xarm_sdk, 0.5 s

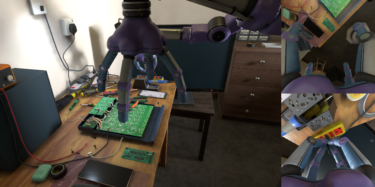R 568 -685 70, -21 -24 -95, -10 -96 27, 7, tips 0 -14 177, 11 -1 176, 2 13 177, -15 -1 178. L 737 -15 286, 0 0 -100, -47 -88 0, 195, tips 0 110 179, 110 0 179, 0 -110 179, -110 0 179. Camera 805 399 506, -15 -87 -48, -98 18 -3
right.set_servo_cartesian([567.9, -684.7, 70.3, 164.2, 10.4, -9.0])
right.set_gripper_position(29)
right.move_thumb(0.0, -13.6, 177.1)
right.move_index(11.2, -0.7, 176.2)
right.move_middle(2.1, 12.6, 176.7)
right.move_ring(-15.3, -0.8, 177.6)
left.set_servo_cartesian([737.2, -15.0, 286.0, -180.0, 0.0, -28.2])
left.set_gripper_position(850)
left.move_thumb(0.0, 109.8, 178.8)
left.move_index(109.9, 0.0, 178.8)
left.move_middle(0.0, -109.9, 178.8)
left.move_ring(-109.9, 0.0, 178.8)

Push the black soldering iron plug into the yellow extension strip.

right.set_servo_cartesian([568.2, -684.3, 66.4, 164.2, 10.3, -9.0])
right.set_gripper_position(0)
right.move_thumb(0.0, -10.9, 175.8)
right.move_index(6.5, 0.3, 173.8)
right.move_middle(0.0, 6.5, 173.5)
right.move_ring(-7.3, 0.2, 173.5)
left.set_servo_cartesian([737.3, -15.0, 286.0, -180.0, 0.0, -28.2])
